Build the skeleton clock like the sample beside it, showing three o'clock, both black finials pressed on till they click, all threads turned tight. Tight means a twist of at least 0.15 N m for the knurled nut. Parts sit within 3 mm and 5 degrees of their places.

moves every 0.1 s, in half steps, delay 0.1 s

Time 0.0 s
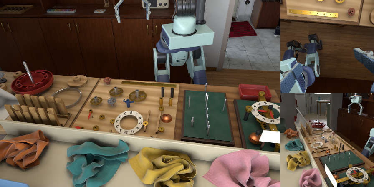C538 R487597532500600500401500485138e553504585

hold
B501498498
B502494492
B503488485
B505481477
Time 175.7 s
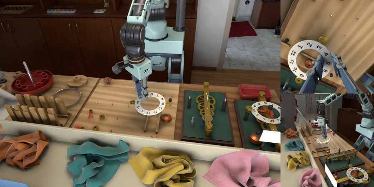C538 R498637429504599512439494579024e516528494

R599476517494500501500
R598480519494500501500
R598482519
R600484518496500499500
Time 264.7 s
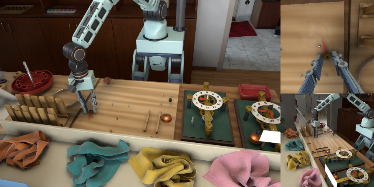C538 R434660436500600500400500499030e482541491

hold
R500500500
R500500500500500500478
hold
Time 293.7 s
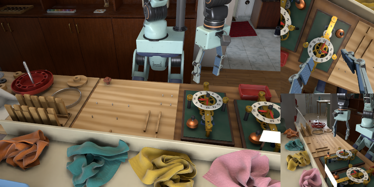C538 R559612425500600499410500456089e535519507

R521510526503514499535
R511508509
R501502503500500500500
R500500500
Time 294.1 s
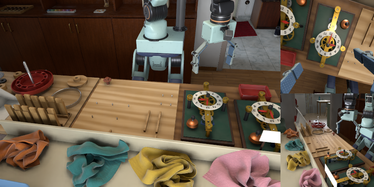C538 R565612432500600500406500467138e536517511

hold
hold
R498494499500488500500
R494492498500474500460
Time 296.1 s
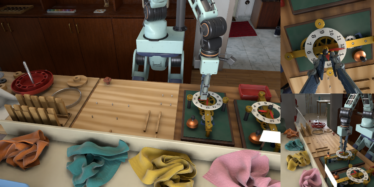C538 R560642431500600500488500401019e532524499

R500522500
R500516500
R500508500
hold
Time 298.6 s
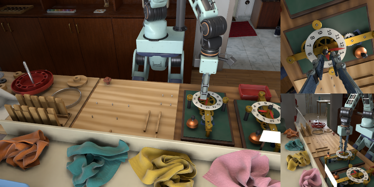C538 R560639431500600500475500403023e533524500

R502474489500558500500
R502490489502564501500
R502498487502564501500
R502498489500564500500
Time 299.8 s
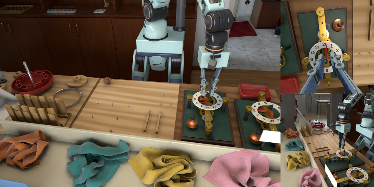C538 R561633424500600501400500509019e543527501

R500530493499532502500
R499528497499514502500
R502516501500504500500
hold
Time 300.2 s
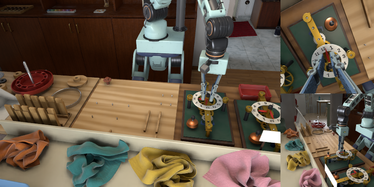C538 R562639422500600500407500537018e546530499

hold
hold
R498510499
R498520499498498499500
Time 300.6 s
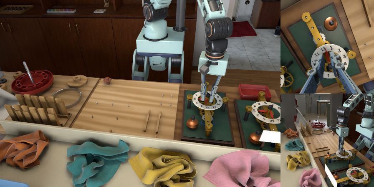C538 R562639422500600500407500537019e546530499

R500522500
R499516502
R500508500
hold
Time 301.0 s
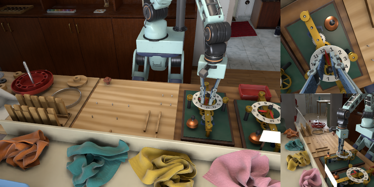C538 R561643422500600500407501536019e546531498

R500500500500500500490
R500500500
hold
hold
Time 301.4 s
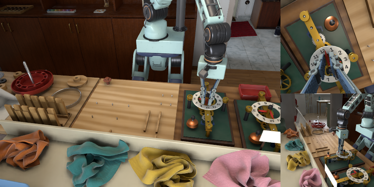C538 R561643422501600500407501536009e546531498

R500500500500500500497
hold
hold
R503500499500490500500
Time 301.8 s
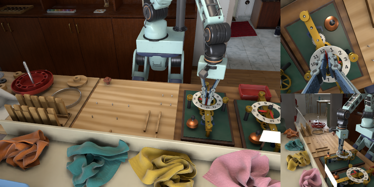C538 R561643422501600500407501536007e546531498

R506500499500480500500
R507500497500478500500
R507500497500480500500
R503500499500486500500
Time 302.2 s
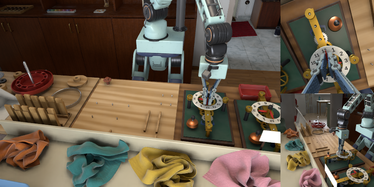C538 R562643422501600500403501525006e546531497

hold
R500500500
hold
hold
R500500500500500500512
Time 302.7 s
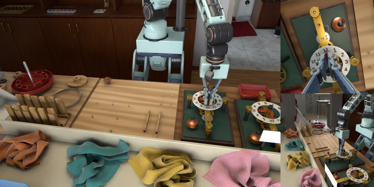C538 R563643422501600500402501519006e546531497

hold
hold
hold
R500486500
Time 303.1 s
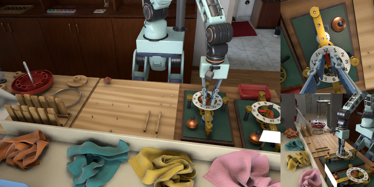C538 R563643422501600500402501519018e546531497

R500462500
R499434504500496500500
R501412510500486500500
R505404522502470501540
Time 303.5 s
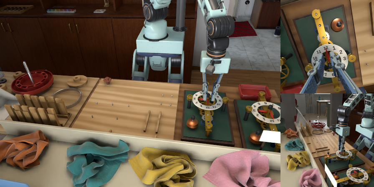C538 R563635422501600500402501518018e544528500

R507406536502450501540
R510424540500442500540
R506448538500444500540
R506474528502460501540
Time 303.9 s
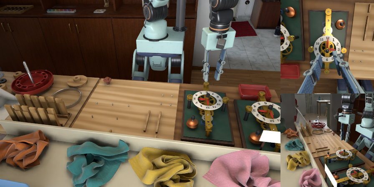C538 R564616429501600499401501485040e539519509

R504492512502482501540
R502500501502496501540
R500502500503500499540
R500500500500500500540
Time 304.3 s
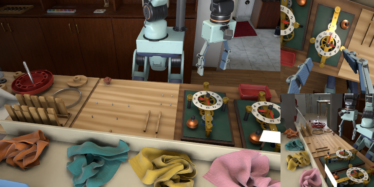C538 R565612432500600500406500466096e538517512

R500500500500500500528
hold
hold
hold
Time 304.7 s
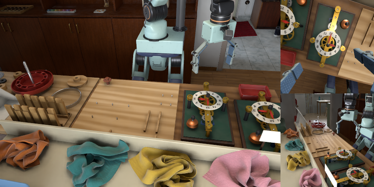C538 R565612432500600500406500466138e538517512

hold
hold
hold
hold
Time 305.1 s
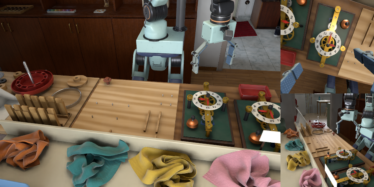C538 R565612432500600501406500466138e538517512

hold
hold
hold
hold
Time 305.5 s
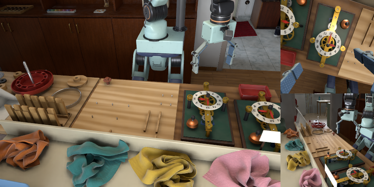C538 R565612432500600500406500466138e538517512

done
